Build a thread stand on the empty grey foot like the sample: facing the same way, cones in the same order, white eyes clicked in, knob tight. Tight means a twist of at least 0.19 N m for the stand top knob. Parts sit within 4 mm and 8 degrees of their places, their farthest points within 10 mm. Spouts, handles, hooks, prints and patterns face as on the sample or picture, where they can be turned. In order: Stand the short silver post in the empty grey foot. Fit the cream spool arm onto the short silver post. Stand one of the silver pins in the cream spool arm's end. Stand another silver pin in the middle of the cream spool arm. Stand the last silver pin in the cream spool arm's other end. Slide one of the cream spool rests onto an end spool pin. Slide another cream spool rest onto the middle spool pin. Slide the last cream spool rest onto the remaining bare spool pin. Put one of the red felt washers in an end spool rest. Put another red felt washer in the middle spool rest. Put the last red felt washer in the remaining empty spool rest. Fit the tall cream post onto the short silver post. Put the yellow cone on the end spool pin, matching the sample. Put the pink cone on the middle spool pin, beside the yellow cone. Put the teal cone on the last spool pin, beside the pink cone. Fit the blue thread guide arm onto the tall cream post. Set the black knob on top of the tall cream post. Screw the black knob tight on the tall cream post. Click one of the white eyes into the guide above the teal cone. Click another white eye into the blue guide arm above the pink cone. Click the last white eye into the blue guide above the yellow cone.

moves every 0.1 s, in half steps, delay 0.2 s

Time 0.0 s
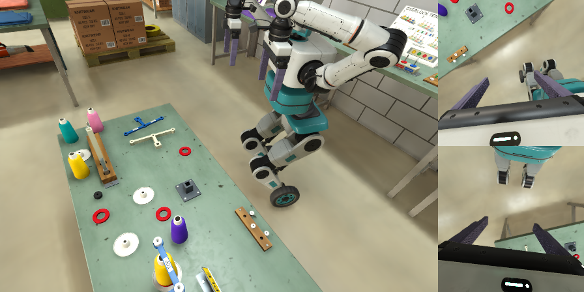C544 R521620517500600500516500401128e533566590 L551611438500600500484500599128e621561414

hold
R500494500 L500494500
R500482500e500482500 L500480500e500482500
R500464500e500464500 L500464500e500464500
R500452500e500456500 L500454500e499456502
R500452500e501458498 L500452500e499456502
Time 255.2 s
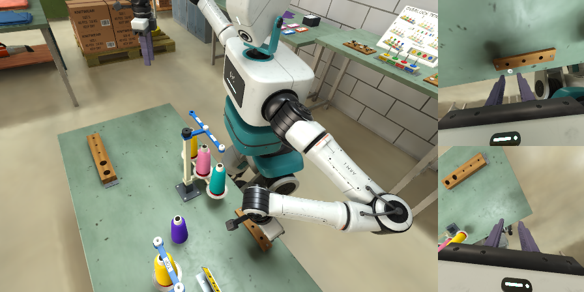C544 R436617489500600500509500600041e483562546 L554685340535592519451500587034e605621320

L500522500e500516506
L500512500e497508503
hold
L500500500
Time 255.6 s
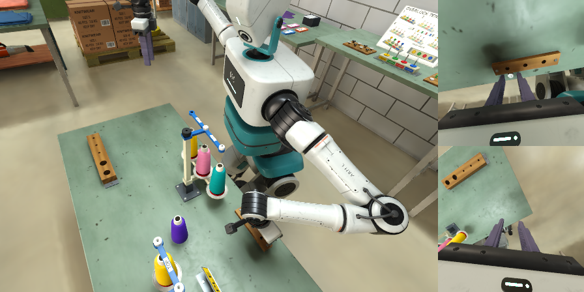C544 R436617489500600500509500600041e483562546 L554689340536591520451500587034e605624321

L500500500500500500466
hold
hold
hold
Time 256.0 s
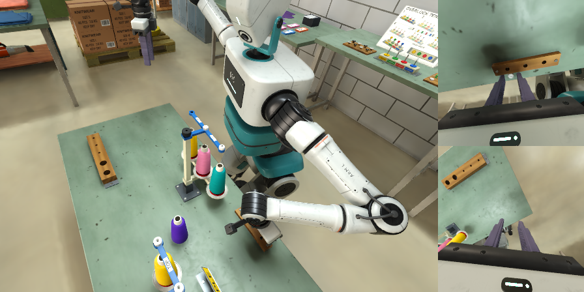C544 R436616489500600500509500600041e483562546 L554689340536591519451500587023e605623321

hold
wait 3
L500480500502498501500
L497458503502496501500
L484434508500490500500
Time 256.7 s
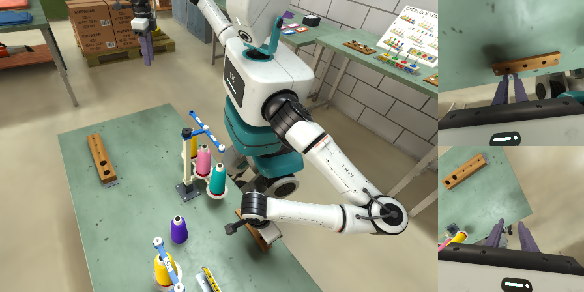C544 R436616489500600500509500600041e483562546 L554688340535591520451500587015e605624321

L469414513501484498500e466488468
L456408516501482498500e450468453
L450408520501482498500e441458449
L445410523500480500500e433452453
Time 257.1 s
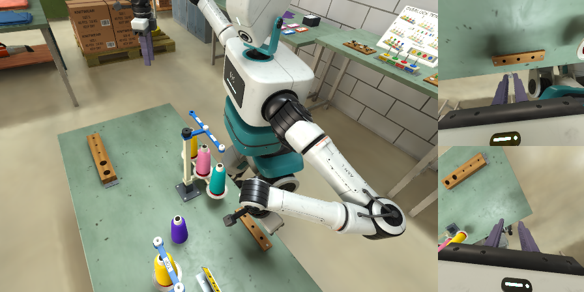C544 R436617489500600500509500600041e483562546 L548671343533592523442500582015e599621316

L442414524502480501500
L440416525503480499500
L438416524503480499500
L435418525502480501500
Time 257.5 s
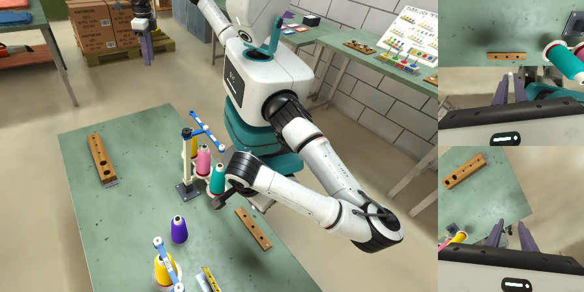C544 R436617489500600500509500600041e483562546 L536652348529592528431500573015e584610306

L436418528502480501500
L435420531500480500500
L435422536500480500500
L435426542501482503500
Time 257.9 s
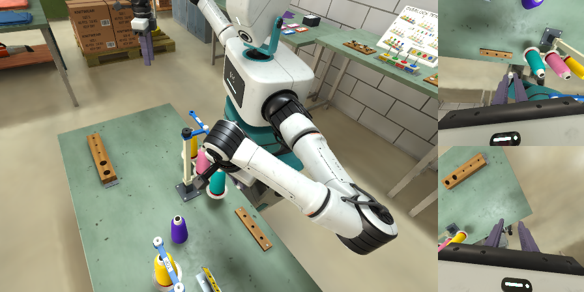C544 R436616489500600500509500600041e483562546 L522634353525592532421500562015e570595302

L437430547501482503500e440434509
L438434554502480501500e437438515
L441440564502480501500
L443450574501480503500
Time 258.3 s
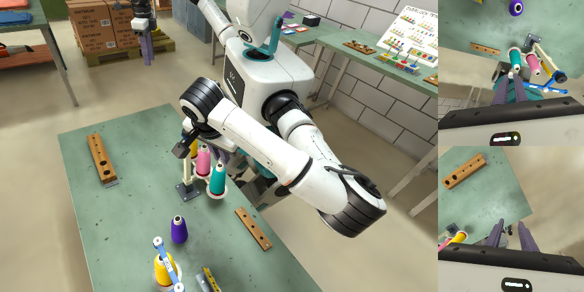C544 R436616489500600500509500600041e483562546 L508618364520592535413500550015e556580304

L448460582501480503500
L454474589502482501500
L459484593500482500500e445452538
L463494599502480501500e446458540
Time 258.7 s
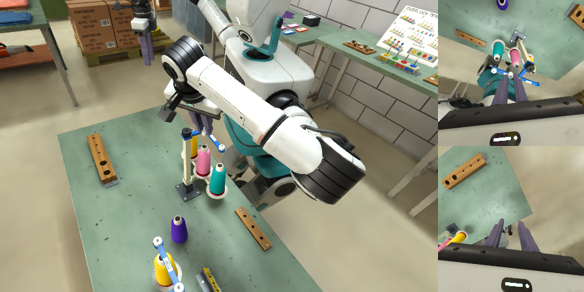C544 R436616489500600500509500600041e483562546 L496609381514592537407499537015e543565311

L465502598501480503500e452460543
L468516593501482503500
L471530581502482501500
L481536551502486501500
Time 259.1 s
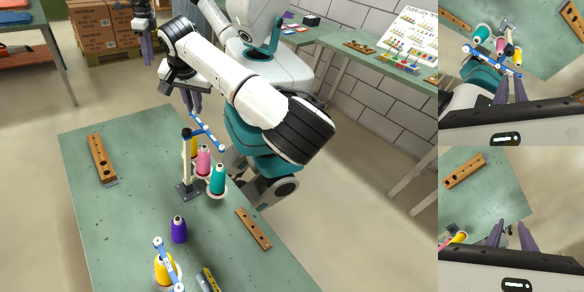C544 R436616489500600500509500600041e483562546 L488609402508592538403499523015e531556321

L492534520
L498522504
L500508500500498500500
hold
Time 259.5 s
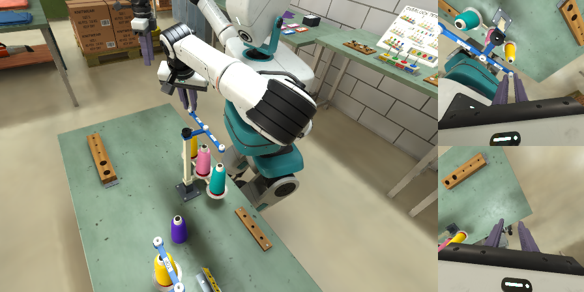C544 R436616489500600500509500600041e483562546 L485615410506592539402499517015e528554324

L501500498500500500500
hold
hold
hold
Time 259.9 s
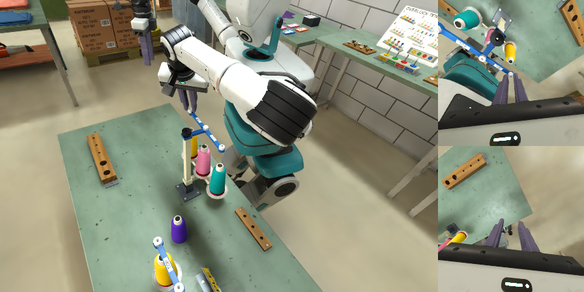C544 R436616489500600500509500600041e483562546 L485616409506592539401499517015e528554324

L504502517
L507504531499500502500
L504506526
L501506509
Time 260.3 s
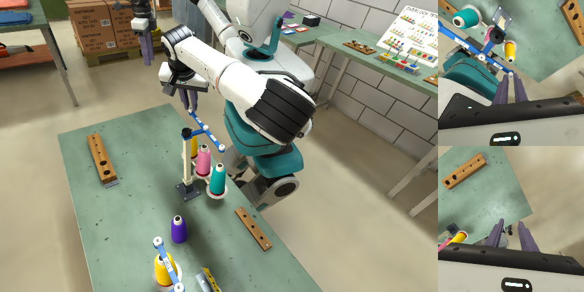C544 R436616489500600500509500600041e483562546 L486616413505592538401499517015e527553326

L500510500
L501514498
L500514500
L498512499
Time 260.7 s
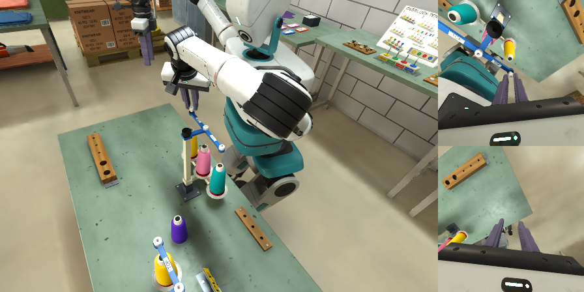C544 R436616489500600500509500600041e483562546 L486618414505592539401498517015e526553326

L498512499
L501512498
L502516496
L500518496
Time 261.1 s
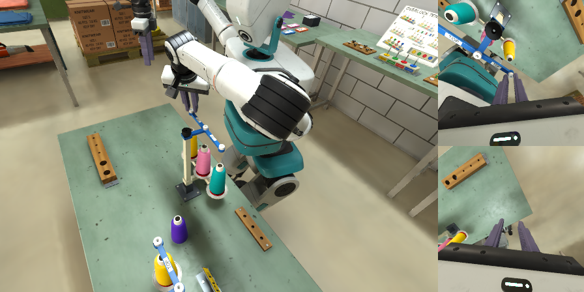C544 R436616489500600500509500600041e483562546 L486620414505592539401498517015e526553326

L500518494
hold
hold
L496512490e493508497
L490508487e492508499
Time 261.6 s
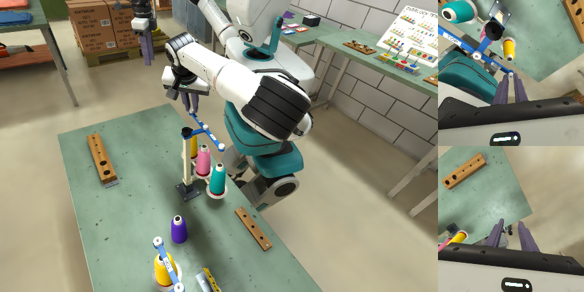C544 R436617489500600500509500600041e483562546 L486620415504591540401498516015e526554326

L486504486e496502500
L488502486
L495502491
L502504496
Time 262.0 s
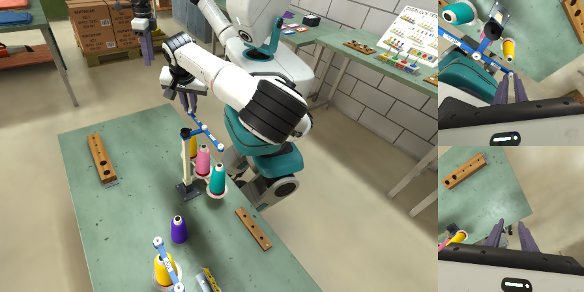C544 R436617489500600500509500600041e483562546 L484620414505592540401498516015e525555325

L504502500
L506502500497500501516
L504502500500500500500
hold
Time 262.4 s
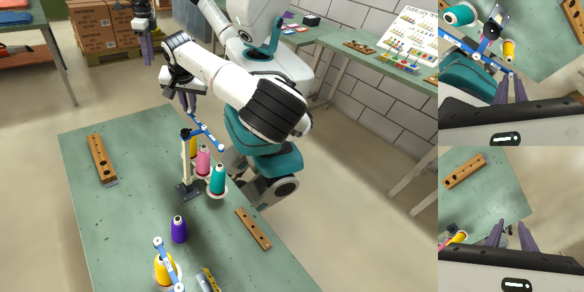C544 R436616489500600500509500600041e483562546 L485620413505592539401498517015e525554326

hold
hold
hold
L500478500
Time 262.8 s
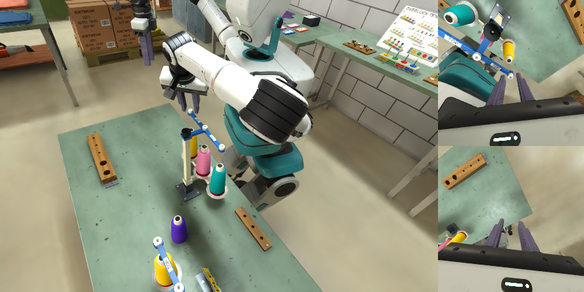C544 R436616489500600500509500600041e483562546 L485620413505592539401498517031e525555325

L503456497
L513440479
L527434457
L541450433
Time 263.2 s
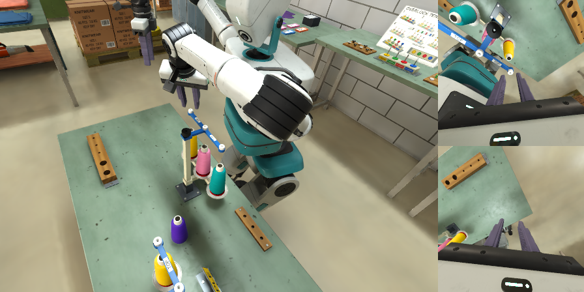C544 R436617489500600500509500600041e483562546 L486612412505592539401498516031e528553325

L549474419e565536447
L553486416e565546447
L549488419e562544456
L538490440e545534471
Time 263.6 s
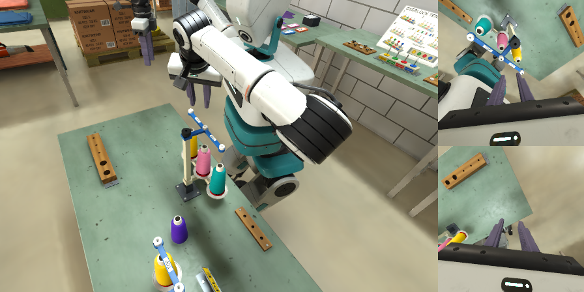C544 R436617489500600500509500600041e483562546 L496604395504592540401498516031e543559315

L524496462
L510498480
hold
L500500500
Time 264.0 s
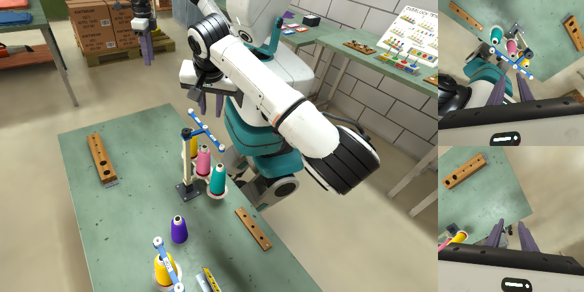C544 R436616489500600500509500600041e483562546 L502602386504592540401498516031e550565310

hold
hold
hold
hold
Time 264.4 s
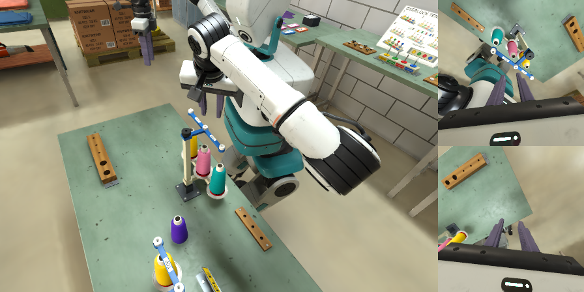C544 R436616489500600500509500600041e483562546 L502602386505592539401498517031e550565310

hold
hold
hold
hold
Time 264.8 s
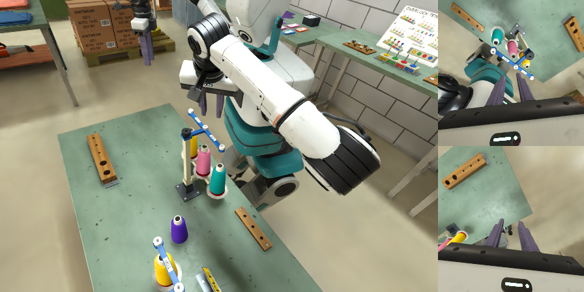C544 R436616489500600500509500600041e483562546 L502602386505592539401498517031e550565310

hold
hold
hold
hold
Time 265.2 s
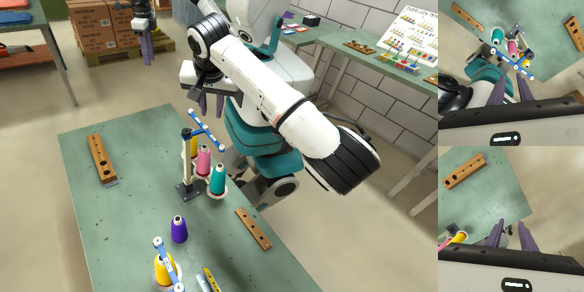C544 R436616489500600500509500600041e483562546 L502602386505592539401498517031e550565310

done
